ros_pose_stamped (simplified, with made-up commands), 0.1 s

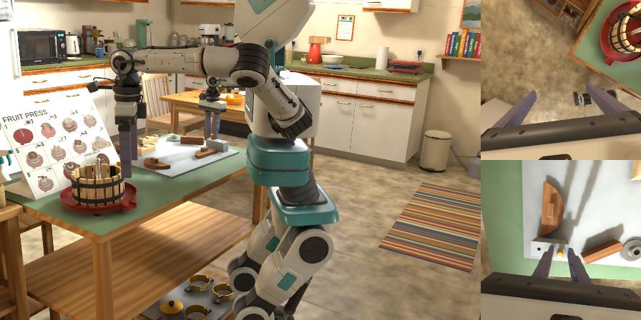R 234 -575 74, 0 -1 -100, 72 -69 0, 36. L 493 355 244, 0 0 -100, 0 -100 0, 128. Base. Camera 347 1516 630, -11 -95 -30, -99 11 4
right_pose: {position: {x: 0.2344, y: -0.5754, z: 0.0740}, orientation: {x: 0.919, y: 0.394, z: -0.003, w: 0.002}}
right_gripper: {position: 0.0356}
left_pose: {position: {x: 0.4935, y: 0.3550, z: 0.2440}, orientation: {x: 1.000, y: 0.000, z: 0.000, w: 0.000}}
left_gripper: {position: 0.1280}
base: {forward: 0.0000, left: 0.0000, turn_left: 0.000}

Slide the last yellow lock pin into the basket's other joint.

right_pose: {position: {x: 0.2346, y: -0.5751, z: 0.0741}, orientation: {x: 0.919, y: 0.394, z: -0.002, w: 0.002}}
right_gripper: {position: 0.0000}
left_pose: {position: {x: 0.4936, y: 0.3548, z: 0.2437}, orientation: {x: 1.000, y: 0.000, z: 0.000, w: 0.000}}
base: {forward: 0.0000, left: 0.0001, turn_left: 0.000}
